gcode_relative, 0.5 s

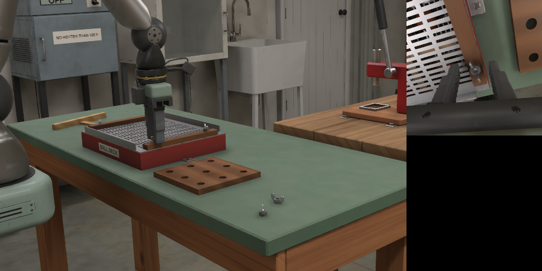R 384 -74 69, 0 0 -100, -20 -98 0, 38. Base. Camera -276 -1129 369, 58 78 -24, 79 -61 -5

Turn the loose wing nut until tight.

G91 G1 X0.0 Y0.0 Z0.0 A0.0 B0.0 C0.2 S0.0
